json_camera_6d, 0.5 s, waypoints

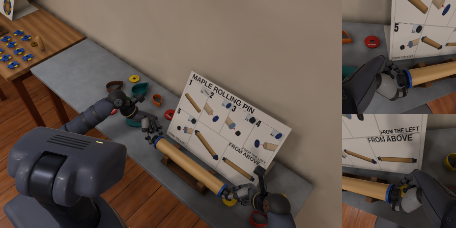R 201 277 995, -77 24 59, 57 -14 81, 29, tips 15 16 124, 15 77 126, 7 43 74, -10 41 66, -21 40 59. L -63 98 1144, 33 94 5, -61 26 -75, 28, tips 15 -17 124, 15 -77 125, 6 -43 74, -10 -40 66, -22 -40 59. Base. Camera 1795, 0 -65 -76
{"right": {"position": [0.201, 0.277, 0.995], "rotation": [-0.277, -0.960, 0.032, 0.572, -0.138, 0.808], "gripper": 0.029, "thumb": [0.015, 0.016, 0.124], "index": [0.015, 0.077, 0.126], "middle": [0.007, 0.043, 0.074], "ring": [-0.010, 0.041, 0.066], "little": [-0.021, 0.040, 0.059]}, "left": {"position": [-0.063, 0.098, 1.144], "rotation": [0.717, -0.217, -0.662, -0.613, 0.255, -0.748], "gripper": 0.028, "thumb": [0.015, -0.017, 0.124], "index": [0.015, -0.077, 0.125], "middle": [0.006, -0.043, 0.074], "ring": [-0.010, -0.040, 0.066], "little": [-0.022, -0.040, 0.059]}, "base": [0.000, 0.000, 0.000]}

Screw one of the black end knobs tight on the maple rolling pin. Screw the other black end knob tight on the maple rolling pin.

{"right": {"position": [0.200, 0.278, 0.993], "rotation": [-0.594, -0.756, -0.274, 0.664, -0.653, 0.363], "gripper": 0.029, "thumb": [0.015, 0.016, 0.124], "index": [0.015, 0.077, 0.126], "middle": [0.007, 0.044, 0.073], "ring": [-0.010, 0.041, 0.066], "little": [-0.021, 0.040, 0.059]}, "left": {"position": [-0.061, 0.098, 1.147], "rotation": [0.925, -0.212, -0.315, -0.361, -0.239, -0.901], "gripper": 0.029, "thumb": [0.015, -0.016, 0.124], "index": [0.015, -0.076, 0.125], "middle": [0.006, -0.044, 0.073], "ring": [-0.010, -0.040, 0.066], "little": [-0.022, -0.040, 0.059]}, "base": [0.000, 0.000, 0.000]}
